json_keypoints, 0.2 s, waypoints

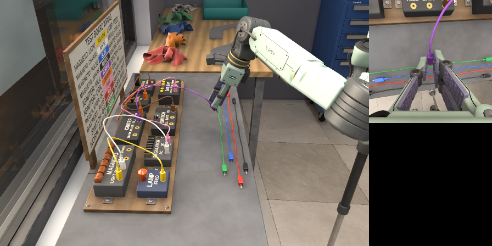R 646 -57 115, 35 -16 -92, -11 -99 13, 11. Base. Camera 697 854 594, 5 -85 -52, -100 -4 -2
{"arm": {"points": [604.3, -37.6, 225.7, 648.0, -41.3, 113.0, 644.7, -71.8, 116.9]}, "base": [0.0, 0.0, 0.000]}

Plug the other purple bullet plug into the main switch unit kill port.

{"arm": {"points": [613.2, -22.6, 217.1, 672.9, -34.9, 113.3, 669.4, -54.4, 115.5]}}
